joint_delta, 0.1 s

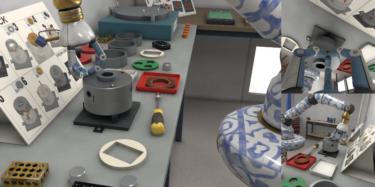R joints -14 45 -24 66 15 82 85, 590 8 113, -18 -1 -98, -6 -100 2, 10, tips 0 -13 132, 11 7 132, -12 6 133. Torso joints 450. Base. Camera 264 733 426, 21 -88 -42, -97 -24 0

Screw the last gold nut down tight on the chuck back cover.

R533491562502459493245504t500498501i502501500m497502499 B500500500
